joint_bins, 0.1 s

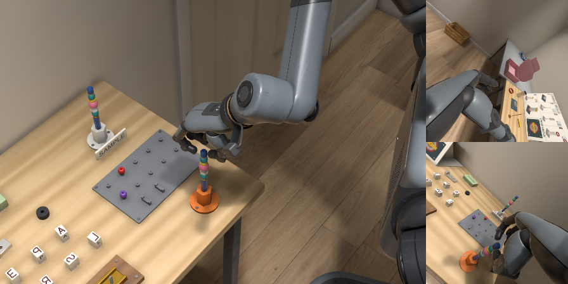R joints 125 46 -109 132 75 -71 127, 466 17 154, 0 -1 -100, 97 -25 0, 9, tips 17 28 107, 26 64 109, 6 43 74, -13 40 66. L joints -33 27 98 137 -97 88 -85, 246 505 342, 95 -18 -26, -7 -92 39, 96, tips 17 13 122, 29 -106 123, 6 -107 125, -18 -107 121. Torso joints 531. Base. Camera 227 724 1099, 19 -60 -77, -95 -30 0

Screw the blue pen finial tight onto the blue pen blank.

123 141 123 132 109 151 97 25 128 128 128 128 128 128 128 128 128 128 128 128 128 128 128 128 128 128 128 255 128 128 128 128 128 128 128 128 128 128 128 128 128 128 128 128
